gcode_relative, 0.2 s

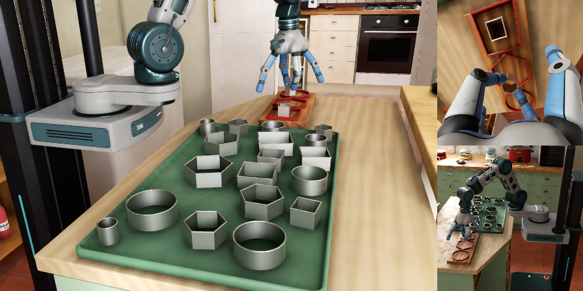R 517 308 92, 6 4 -100, -50 87 0, 28, tips 0 -24 157, 97 0 155, 0 23 157, -97 0 156. Base. Camera 673 -891 383, -29 88 -38, 95 30 -3

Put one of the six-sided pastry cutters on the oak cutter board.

G91 G1 X-0.8 Y0.0 Z-13.9 A0.0 B0.0 C0.0 S13.1
